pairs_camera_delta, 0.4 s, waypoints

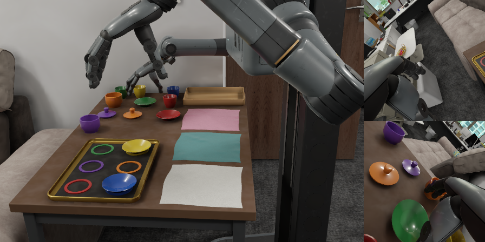R -154 -122 1691, -2 91 42, -98 7 -19, 96, tips 17 -20 118, 30 113 120, 6 114 121, -19 114 118. L -95 -84 725, 4 92 38, 99 -7 7, 96, tips 17 13 122, 29 -106 123, 6 -107 125, -18 -107 121. Base. Camera 584, -4 -92 -38

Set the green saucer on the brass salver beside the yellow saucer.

R: position x=+3 y=+37 z=+13 rotation rx=+0.2 ry=+0.2 rz=-0.5 thumb thumb_x=+0 thumb_y=+0 thumb_z=-1 index index_x=+0 index_y=+0 index_z=+0 middle middle_x=+0 middle_y=+0 middle_z=+0 ring ring_x=+0 ring_y=-1 ring_z=+1 | L: position x=+0 y=+0 z=+0 | base forward=+0 left=+0 turn_left=+0.0
